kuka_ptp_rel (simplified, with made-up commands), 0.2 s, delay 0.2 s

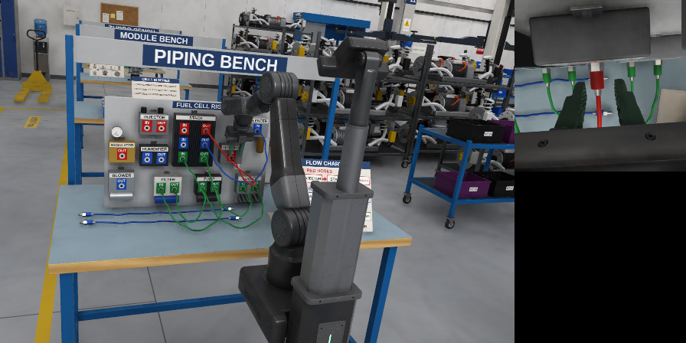R joints -7 34 68 -3 58 8, 681 7 262, 34 0 -94, 1 -100 0, 30. Torso joints 489. Base. Camera -1044 588 753, 89 -35 -30, -34 -94 11

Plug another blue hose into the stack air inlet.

PTP_REL {A1 0.73, A2 -1.80, A3 -4.40, A4 2.49, A5 6.27, A6 -7.18}
GRIP(33.4)
